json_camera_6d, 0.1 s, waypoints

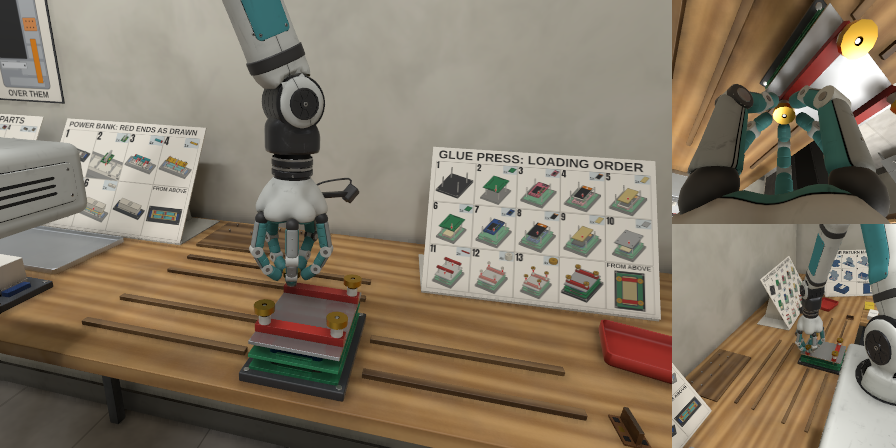R -71 72 607, -5 95 32, -48 26 -84, 31, tips 0 -24 146, 23 -7 145, 14 19 146, -14 19 146, -22 -7 146. Base. Camera 361, 4 -95 -32
{"arm": {"position": [-0.071, 0.072, 0.607], "rotation": [0.873, 0.193, -0.447, -0.485, 0.257, -0.836], "gripper": 0.031, "thumb": [0.000, -0.024, 0.146], "index": [0.023, -0.007, 0.145], "middle": [0.014, 0.019, 0.146], "ring": [-0.014, 0.019, 0.146], "little": [-0.022, -0.007, 0.146]}, "base": [0.000, 0.000, 0.000]}

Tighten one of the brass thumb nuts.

{"arm": {"position": [-0.070, 0.072, 0.607], "rotation": [0.939, -0.068, 0.336, 0.340, 0.310, -0.888], "gripper": 0.034, "thumb": [0.000, -0.024, 0.146], "index": [0.023, -0.007, 0.147], "middle": [0.014, 0.020, 0.146], "ring": [-0.014, 0.020, 0.146], "little": [-0.024, -0.008, 0.146]}, "base": [0.000, 0.000, 0.000]}
